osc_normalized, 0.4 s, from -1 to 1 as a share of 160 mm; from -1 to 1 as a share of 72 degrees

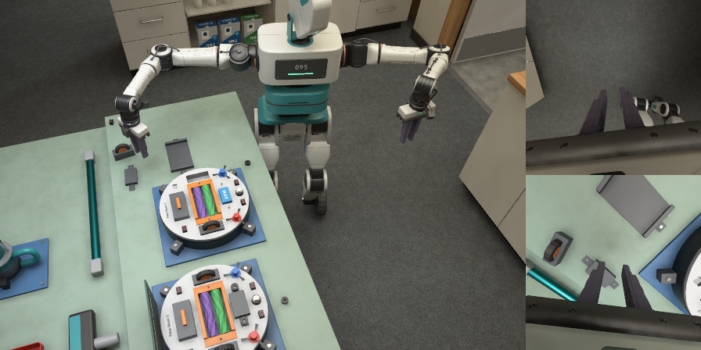R 331 -652 128, 0 0 -100, 68 73 0, 33. L 382 399 208, 0 0 -100, 32 -95 0, 25. Base. Camera 1573 -201 1440, -64 2 -77, 4 100 -1

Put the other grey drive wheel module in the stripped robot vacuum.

[-0.385, -0.435, -0.043, 0.002, -0.001, -0.213, 0.48, 0.000, 0.000, 0.000, 0.000, 0.000, 0.000, 0.61, 0.000, 0.000, 0.000]
